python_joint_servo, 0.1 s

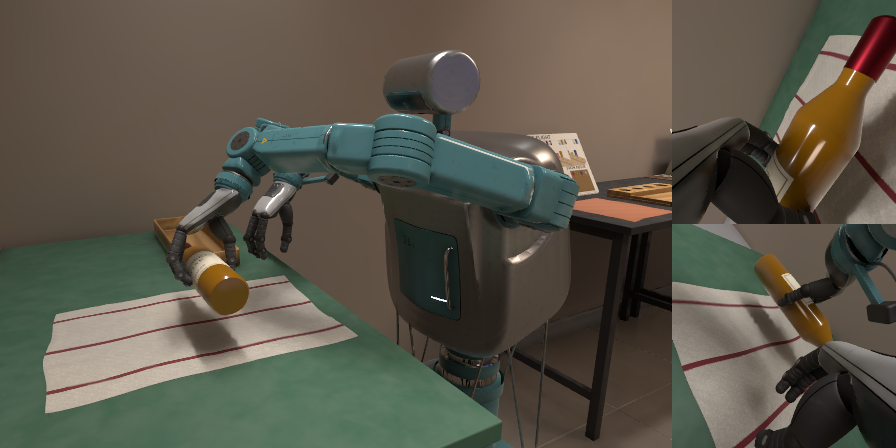R joints 127 48 -97 136 -110 74 -105, 465 -121 82, 1 1 -100, 95 31 1, 44, tips 15 18 124, 21 76 125, 4 76 125. L joints 125 -2 -103 68 71 -87 61, 637 10 101, 1 37 -93, -100 3 0, 54, tips 16 -12 124, 21 -81 125, 4 -81 126. Torso joints 171. Base. Camera 843 745 365, -51 -83 -24, -85 52 0
right.servo_j([2.213, 0.840, -1.698, 2.369, -1.916, 1.283, -1.834])
right.gripper.move(0.044)
right.move_thumb(0.015, 0.018, 0.124)
right.move_index(0.021, 0.076, 0.125)
right.move_middle(0.004, 0.076, 0.125)
left.servo_j([2.174, -0.043, -1.800, 1.187, 1.243, -1.525, 1.060])
left.gripper.move(0.054)
left.move_thumb(0.016, -0.012, 0.124)
left.move_index(0.021, -0.081, 0.125)
left.move_middle(0.004, -0.081, 0.126)
torso.move(0.171)
base.move(0.000, 0.000, 0.000)

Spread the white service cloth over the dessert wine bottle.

right.servo_j([2.213, 0.847, -1.699, 2.373, -1.916, 1.282, -1.836])
right.move_thumb(0.015, 0.017, 0.124)
right.move_index(0.021, 0.077, 0.125)
right.move_middle(0.004, 0.077, 0.125)
left.servo_j([2.177, -0.048, -1.797, 1.183, 1.244, -1.529, 1.059])
left.gripper.move(0.039)
left.move_thumb(0.016, -0.044, 0.117)
left.move_index(0.020, -0.059, 0.121)
left.move_middle(0.004, -0.068, 0.123)
base.move(0.004, 0.017, -0.031)
